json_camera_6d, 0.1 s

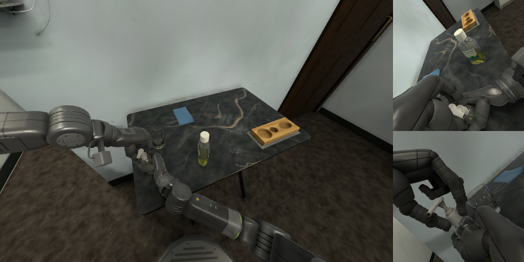R -234 116 509, -98 -4 20, 15 -78 60, 0, tips 15 45 121, 20 51 126, 4 48 123, -13 47 121, -27 51 108. L -181 84 461, -1 69 72, -73 49 -48, 16, tips 16 -26 124, 24 -56 125, 6 -58 125, -10 -40 61, -21 -40 55. Base. Head -3 37. Camera 510, 1 -69 -72
{"right": {"position": [-0.234, 0.116, 0.509], "rotation": [-0.127, -0.619, -0.775, 0.154, -0.784, 0.601], "gripper": 0.000, "thumb": [0.015, 0.045, 0.121], "index": [0.020, 0.051, 0.126], "middle": [0.004, 0.048, 0.123], "ring": [-0.013, 0.047, 0.121], "little": [-0.027, 0.051, 0.108]}, "left": {"position": [-0.181, 0.084, 0.461], "rotation": [0.682, 0.534, -0.500, -0.731, 0.486, -0.479], "gripper": 0.016, "thumb": [0.016, -0.026, 0.124], "index": [0.024, -0.056, 0.125], "middle": [0.006, -0.058, 0.125], "ring": [-0.010, -0.040, 0.061], "little": [-0.021, -0.040, 0.055]}, "base": [0.000, 0.000, 0.000], "head": [-0.047, 0.637]}

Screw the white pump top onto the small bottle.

{"right": {"position": [-0.233, 0.116, 0.509], "rotation": [-0.124, -0.619, -0.775, 0.154, -0.784, 0.601], "gripper": 0.000, "thumb": [0.023, 0.070, 0.108], "index": [0.019, 0.031, 0.116], "middle": [0.005, 0.044, 0.121], "ring": [-0.013, 0.047, 0.121], "little": [-0.027, 0.051, 0.108]}, "left": {"position": [-0.182, 0.084, 0.461], "rotation": [0.433, 0.653, -0.621, -0.901, 0.306, -0.306], "gripper": 0.001, "thumb": [0.016, -0.045, 0.119], "index": [0.022, -0.047, 0.122], "middle": [0.006, -0.048, 0.121], "ring": [-0.010, -0.041, 0.058], "little": [-0.021, -0.040, 0.053]}, "base": [0.000, 0.000, 0.000], "head": [-0.048, 0.637]}
